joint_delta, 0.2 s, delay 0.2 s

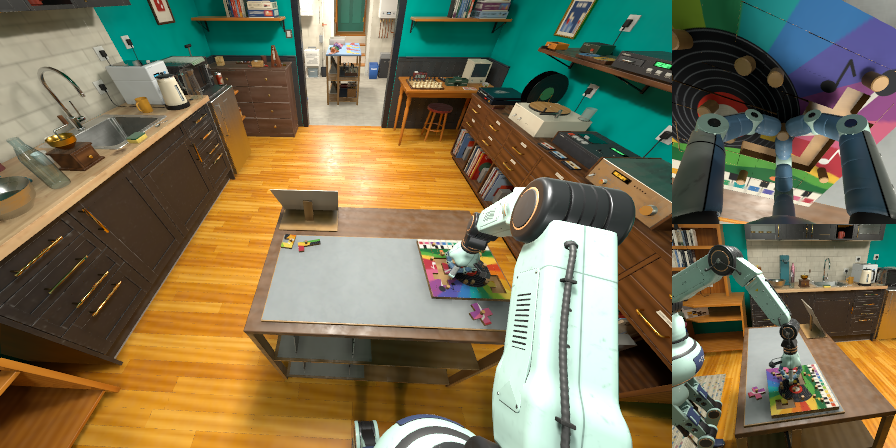R joints 22 52 86 2 36 -103, 526 -220 830, 2 -3 -100, 18 98 -2, 7, tips 0 -12 132, 9 6 132, -10 6 132. Torso joints 309. Base. Camera 50 212 1563, 70 2 -72, 3 -100 0

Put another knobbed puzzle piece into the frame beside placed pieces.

R500500500499499501519t500490500i510506500m492505500 B500500500
